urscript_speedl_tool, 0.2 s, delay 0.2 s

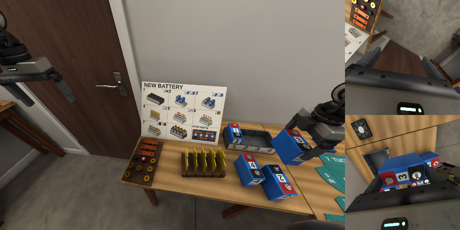R 444 354 239, 0 100 0, -13 0 -99, 100. L -393 213 305, 0 100 0, -98 0 -17, 110. Base. Camera 535, 0 67 74, 100 0 0

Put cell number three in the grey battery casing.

speedl(in_tool([-0.067, -0.195, 0.064, 0.00, 0.00, 0.03]), a=5) # right
rq_move(56) # right
speedl(in_tool([0.000, 0.000, 0.000, 0.00, 0.00, 0.00]), a=5) # left
rq_move(0) # left
set_base([0.000, 0.000, 0.00])
